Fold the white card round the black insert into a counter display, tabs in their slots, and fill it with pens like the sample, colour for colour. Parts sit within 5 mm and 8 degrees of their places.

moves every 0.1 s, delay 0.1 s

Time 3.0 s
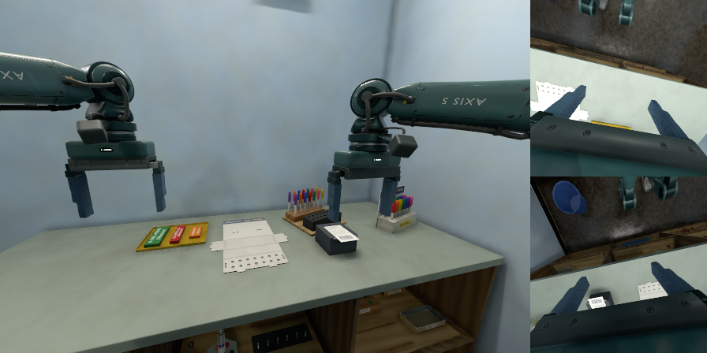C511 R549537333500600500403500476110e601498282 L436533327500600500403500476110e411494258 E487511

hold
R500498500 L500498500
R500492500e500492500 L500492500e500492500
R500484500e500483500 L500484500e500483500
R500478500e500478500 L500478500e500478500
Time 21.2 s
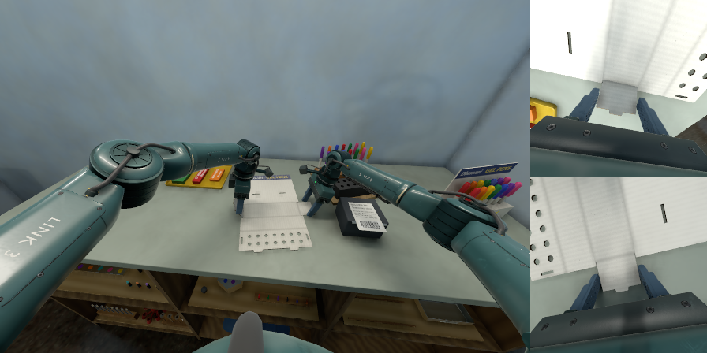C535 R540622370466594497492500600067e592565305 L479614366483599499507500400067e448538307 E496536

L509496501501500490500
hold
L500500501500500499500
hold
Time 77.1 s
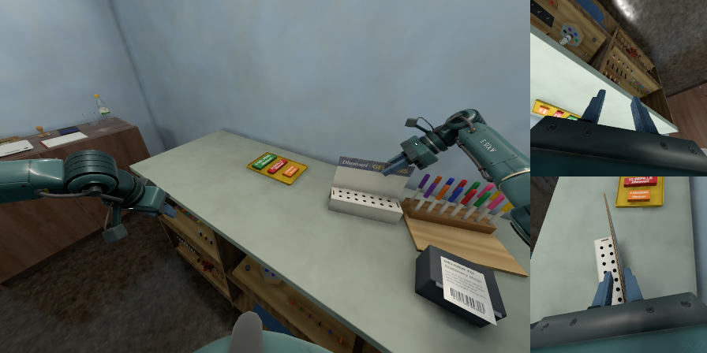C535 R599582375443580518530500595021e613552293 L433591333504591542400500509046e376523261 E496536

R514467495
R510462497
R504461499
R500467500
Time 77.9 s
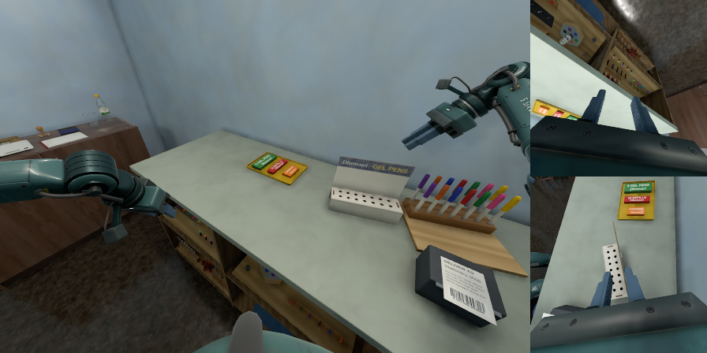C535 R605557373443580518530500595024e611537296 L433591334504591542400500509046e376523261 E496536

hold
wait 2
R500499502501501501500
R500497504503503503500
R500494505504504505500e506502494
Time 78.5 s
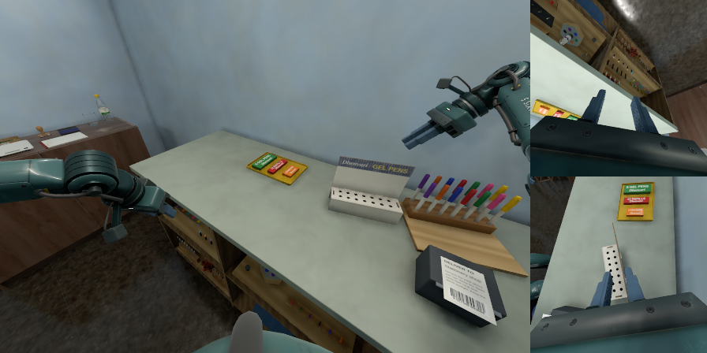C535 R605557373442579520531499595024e611538296 L433591334504591542400500509046e376523261 E496536

R500492506505505506500e508502492
R500489507507506508500e511502490
R501486508508507510500e511504489
R501482508508508512500e511503487
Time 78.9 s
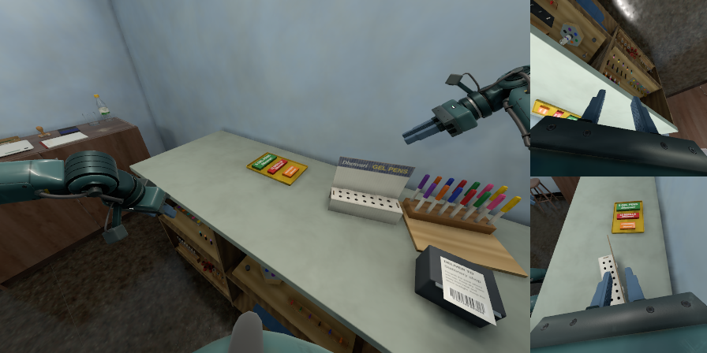C535 R605553376436570531539495592024e614539293 L433591333504591542400500509046e376523261 E496536

R501478508509509514500e513504484
R502475506509510516500e514506482
R503471504508511519500e516507479
R504467502507512521500e516505478
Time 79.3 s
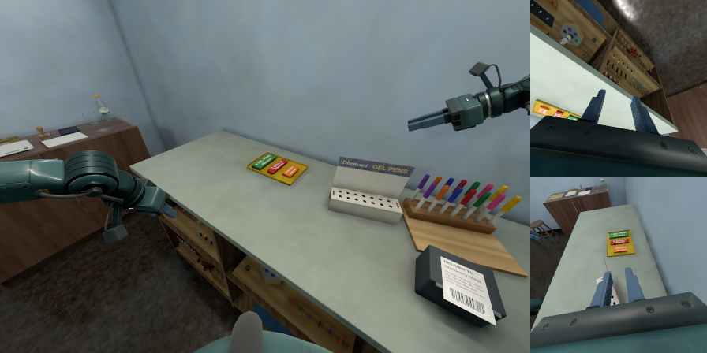C535 R606543379429550549553494584024e620541287 L433591333504591542400500509046e376523261 E496536

R506464499507512524500e516506476
R509462496505512527500e516504473
R512461493503512529500e516501471
R515461490502512531500e515501470
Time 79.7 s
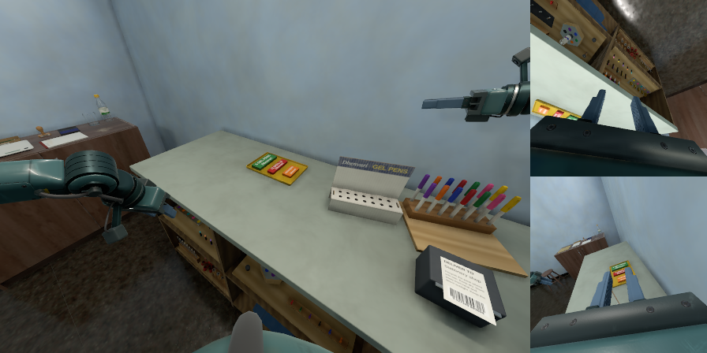C535 R609527378426518565568511573024e627543276 L433591334504591542400500509046e376523261 E496536

R519462489500512534500e514500468
R523465487498511536500e512498468
R527470486495511537500e510496467
R531477486493511538500
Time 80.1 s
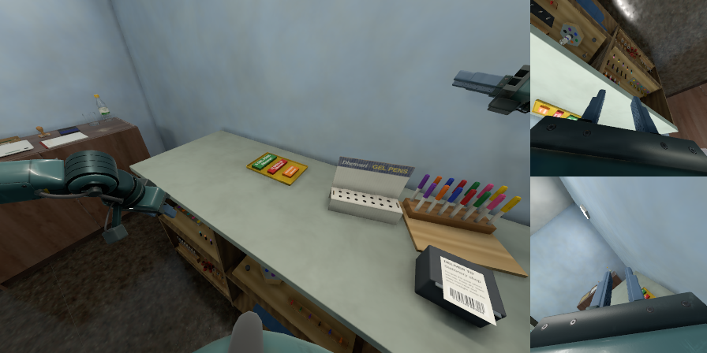C535 R617512373439484578564548560024e633542262 L433591334504591542400500509046e376523261 E496536

R534485486491511540500
R536493486489511541500
R537502486487512542500
R538511485485512543500
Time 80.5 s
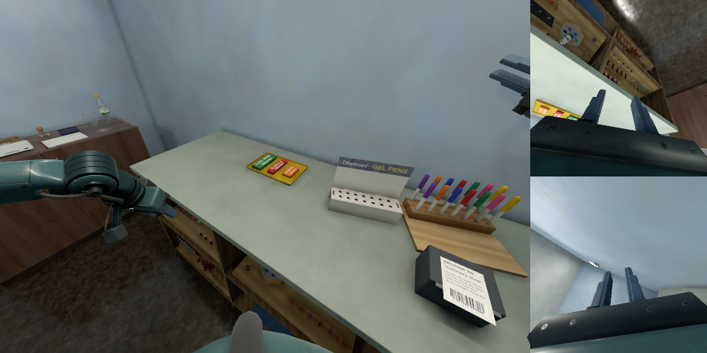C535 R632506367468470590531586540024e636539247 L433591334504591542400500509046e376523261 E496536

R537520483484513545500
R535527480484514546500
R530533477484514545500
R524537473485515544500
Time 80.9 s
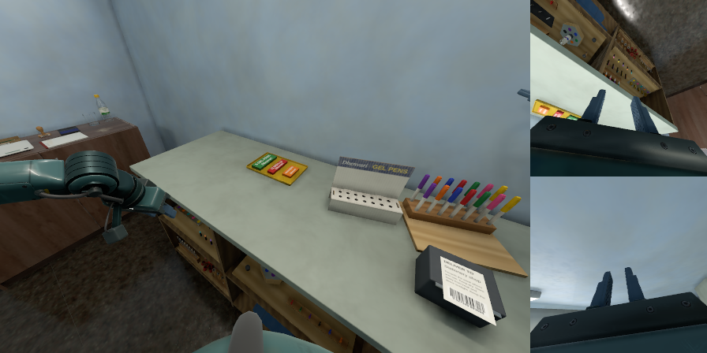C535 R648515360504485599473595516024e636535233 L433591334504591542400500509046e376523261 E496536

R517538471486515542500
R511538470487514539500
R505537470488513536500e495498480
R499536471489513534500e496504483
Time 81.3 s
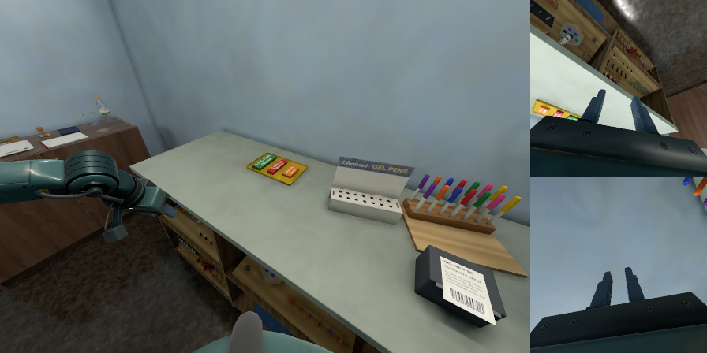C535 R655532347526516595424565510024e634534221 L433591334504591542400500509046e376523262 E496536

R495534472490512531500e496506485
R492531473491511527500e496506486
R490527474491510524500e496506487
R489524477492508521500e497507491
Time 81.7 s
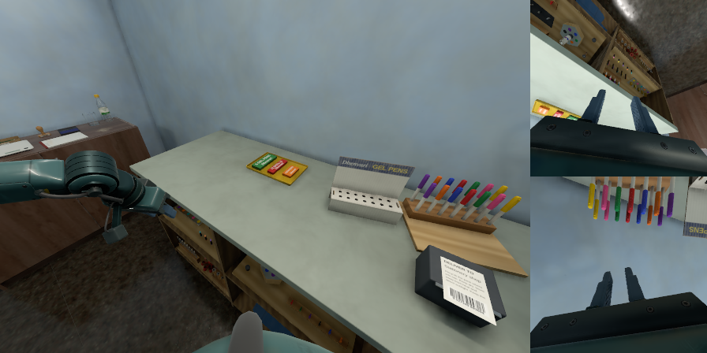C535 R652546335529542586406528518024e632536214 L433591334504591542400500509046e376523261 E496536

R488521480493507518500e497506491
R489517483494506515500e498507494
R491513486495505511500e498505495
R493510490496503508500e499504497
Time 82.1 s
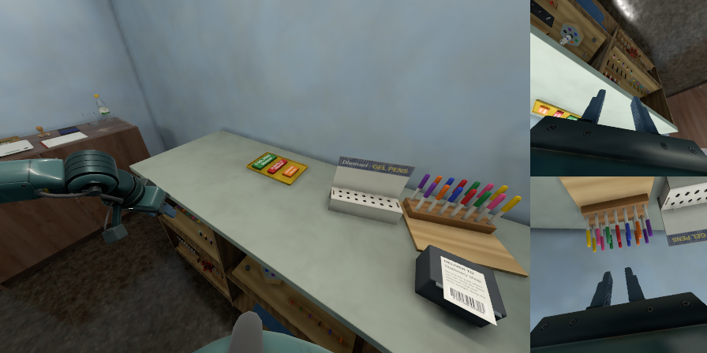C535 R648554326525557578404505527024e631539210 L433591334504591542400500509046e376523261 E496536

R495507494497502505500
R498503498
hold
R500500500
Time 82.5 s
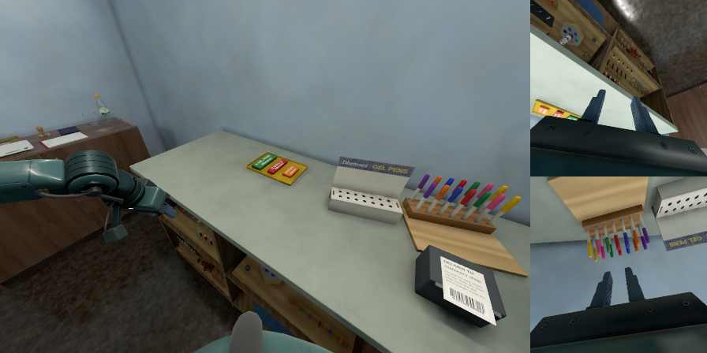C535 R646557324523561575404500529024e630540209 L433591334504591542400500509046e376523261 E496536

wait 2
R503506508
R506514518
R508523528
R510529532
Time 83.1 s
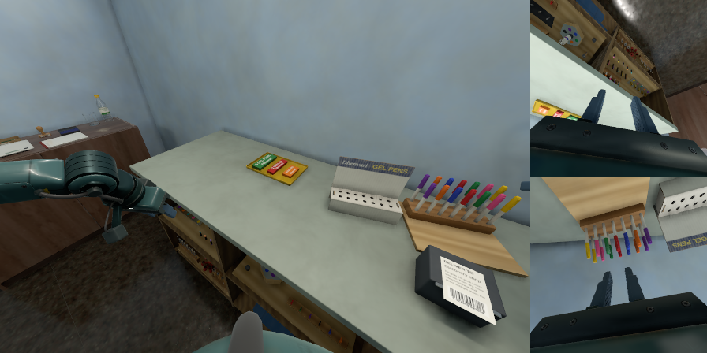C535 R648561329523561576404500529024e631539212 L433591334504591542400500509046e376523261 E496536

R510533530
R508534525500500500500
R506530518
R504524512
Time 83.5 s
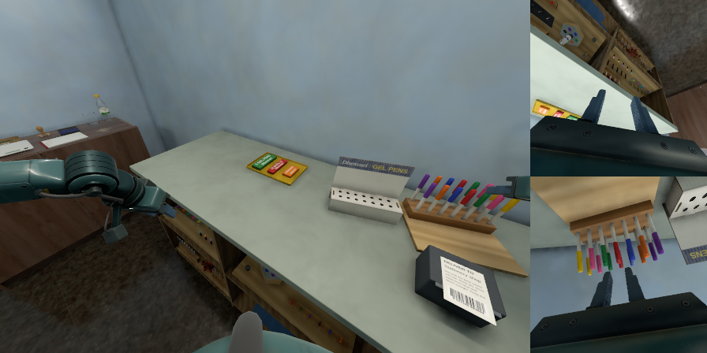C535 R651575341522562575404500529024e635539223 L433591333504591542400500509046e376523261 E496536

R502513505
R500504502
hold
hold
hold
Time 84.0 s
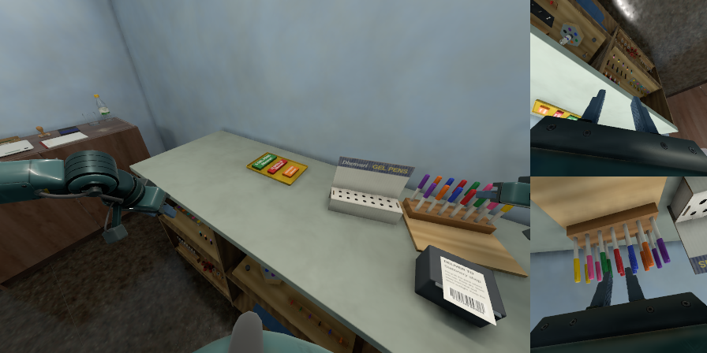C535 R652580344523562575404500529024e635539227 L433591334504591542400500509046e376523261 E496536

hold
R501499499
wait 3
E492500
E468500
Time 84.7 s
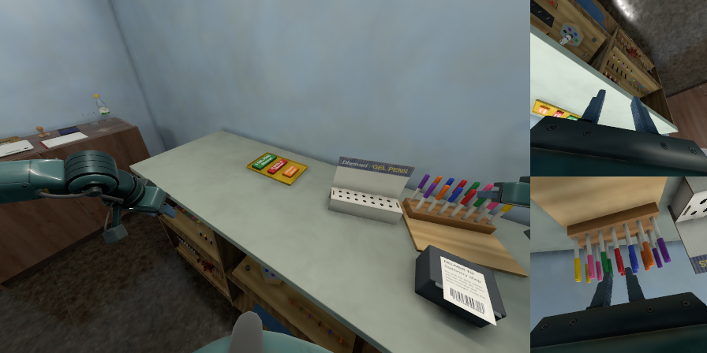C535 R652580344522562576404500529024e635539227 L433591333504591542400500509046e376523261 E495536

E436500
E407500
E392500
E396500
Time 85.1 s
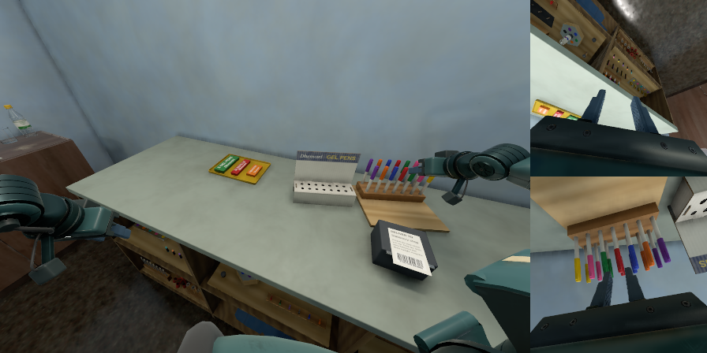C535 R615580381501562579400500501024e631539264 L407591310492591542402500481046e372523226 E480536

E420500
hold
hold
hold
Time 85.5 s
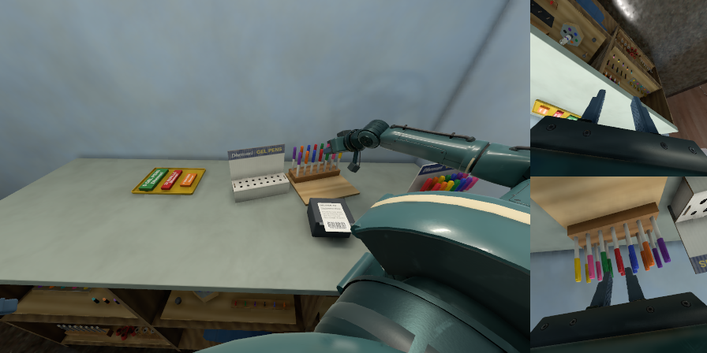C535 R560580409475562575405500469024e613539303 L385591275479591537413500451046e380523184 E461536

hold
hold
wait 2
R497503507
R494507514501500500500
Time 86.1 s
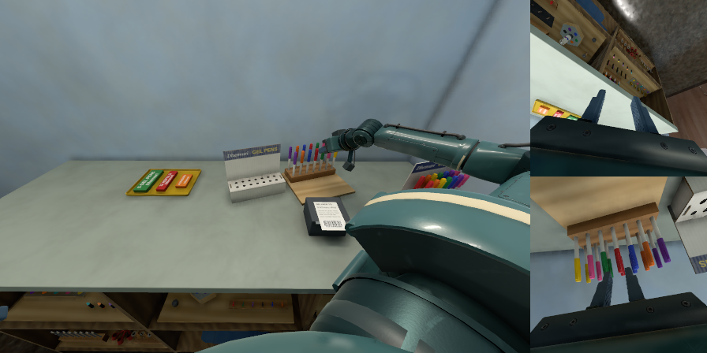C535 R557580410474562575405500468024e612539305 L385591274479591537414500450046e381523182 E460536

R492510518
R493510518
R494510517
R496511514
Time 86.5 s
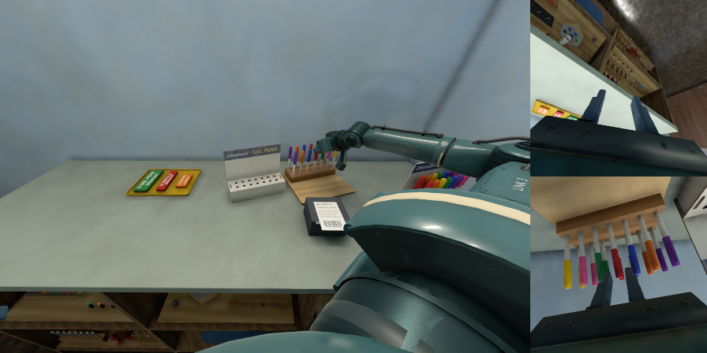C535 R554584417474561575405500468024e608540311 L385591274479591537414500450046e381523182 E460536

R498507508
R499502503501500499500
hold
R500500499500500500486
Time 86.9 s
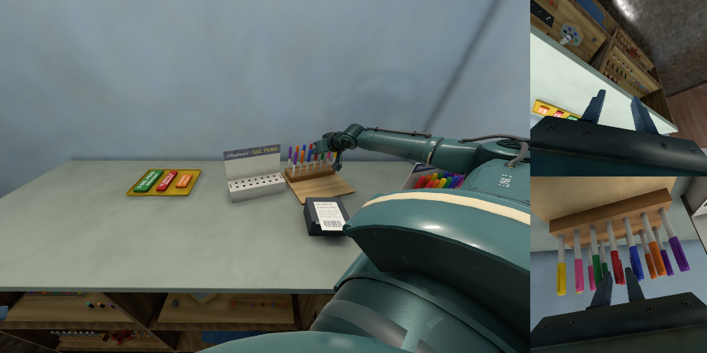C535 R553586421475561575405501468024e605541315 L385591274479591537414500450046e381523182 E460536

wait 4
R500500500500500500497
hold
hold
R500489500
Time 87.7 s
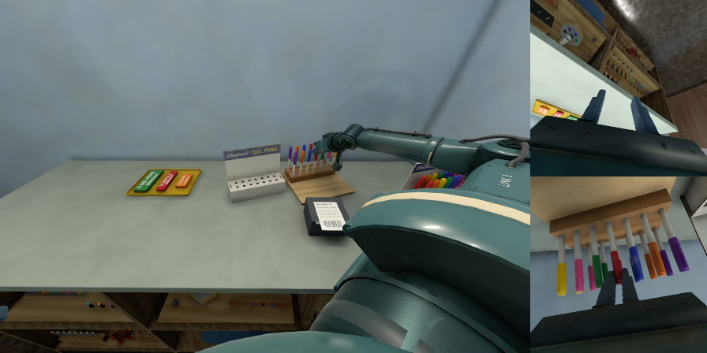C535 R553587420475561575405501468012e606540315 L385591274479591537414500450046e381523182 E460536

R499477499
R499468498
R499466496
R498470489e506502494
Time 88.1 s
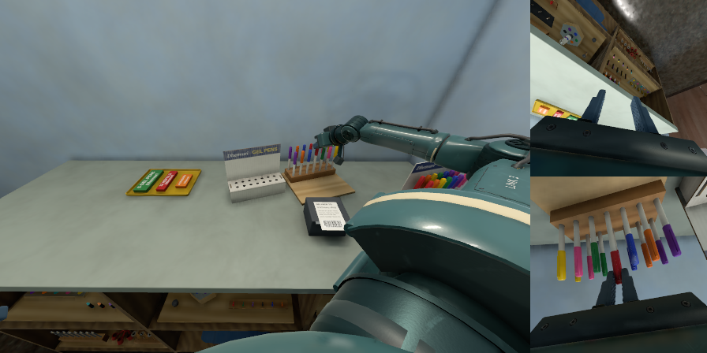C535 R553578420475561575405501468012e606540314 L385591274479591537414500449046e381523182 E460536

R494476481e506503490
R481482476
R468488473499500500500
R457494475
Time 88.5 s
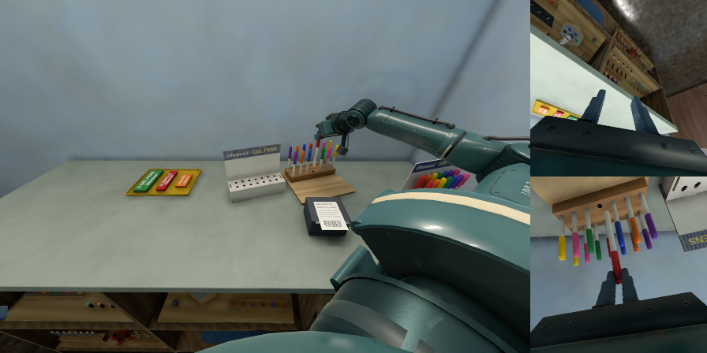C535 R549566412475561576405501468012e608540311 L385591274479591537414500450046e381523182 E460536

R452498479
R451500483499501501500
R452501485
R453502487
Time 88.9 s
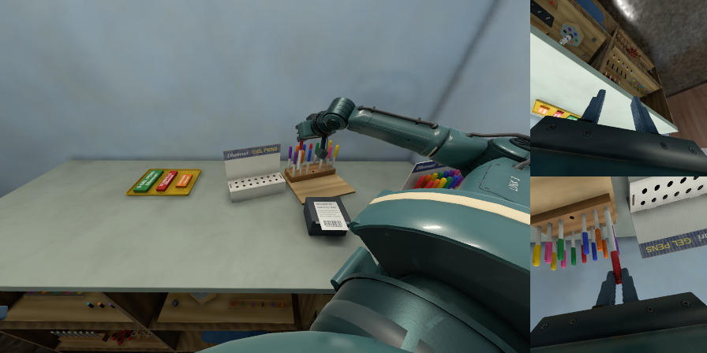C535 R530565402475561575405500468012e604540317 L385591274479591537414500449046e381523182 E460536

R454502488
R454502490
R455503491e469500527
R456504492500500499500e467498525 Le500499501
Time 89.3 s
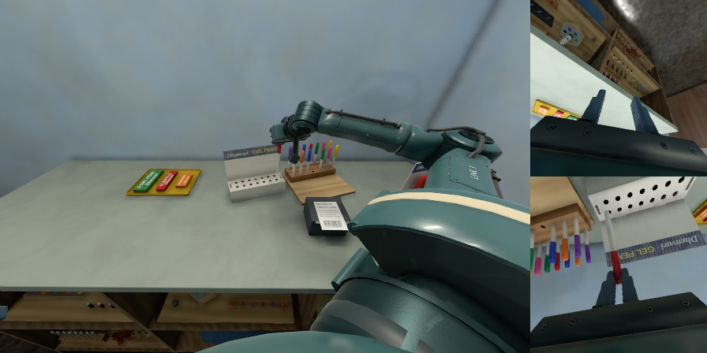C535 R509566397475562575405499469012e593541328 L385591274479591537414500449046e381523182 E460536

R457503492
R457503492
R456503492
R457504492
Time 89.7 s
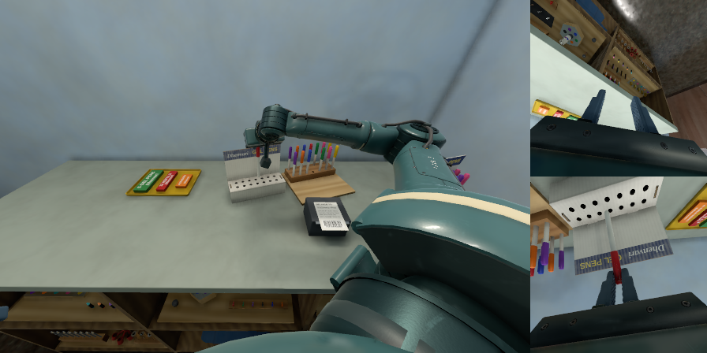C535 R490568393475562575405500469012e578541339 L385591274479591537414500449046e381523182 E460536

R460505492
R470510495
R481514498
R492510499e493500502
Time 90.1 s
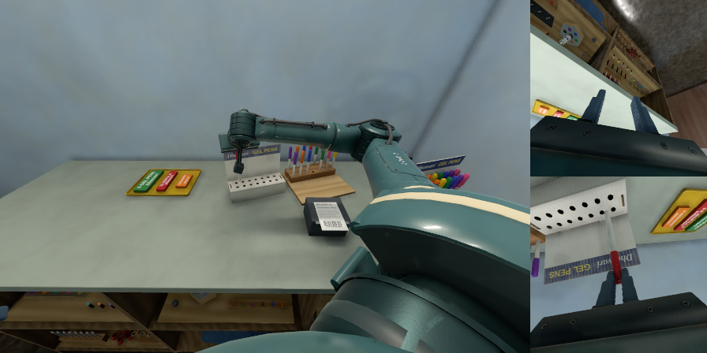C535 R473570390475562574405499469012e563543345 L385591274479591537414500449046e381523182 E460536

R498503500
hold
R500500500
hold
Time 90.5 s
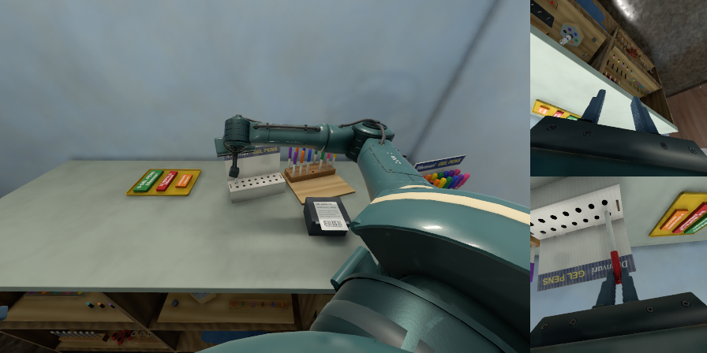C535 R471573389475562574405499469012e561543345 L385591274479591537414500450046e381523182 E460536

hold
hold
R500501500
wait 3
R498496503501500500500
R497494506502500501500
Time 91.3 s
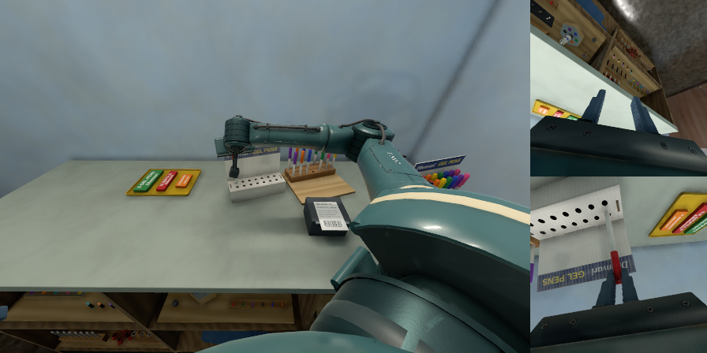C535 R471573389475562574405499469012e561543345 L385591274479591537414500449046e381523182 E460536

R497498506502499501500
R498503505
hold
hold
